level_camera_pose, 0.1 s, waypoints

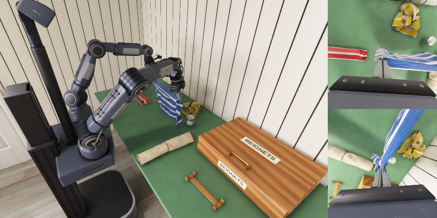R 90 532 944, 18 98 12, 41 -18 90, 3. L -74 532 1210, 18 98 11, 53 0 -85, 3. Base. Camera 794, 0 55 84, 100 1 0
R523633486518598512541482590003 L481633552518598511553500415003 B500500500

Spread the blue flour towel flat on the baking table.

R523635484517598511546482587004 L482636550518598511553500415004 B499499500
